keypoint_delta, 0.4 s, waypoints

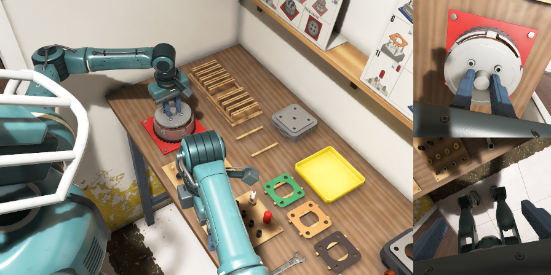R -9 759 454, 0 100 0, 32 0 -95, 110. L -107 960 954, 5 100 4, -86 7 -50, 23. Base. Camera 1047, 0 75 66, 100 0 0

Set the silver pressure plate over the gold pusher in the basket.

R500500500 L501507500520498512481501489 B500500500
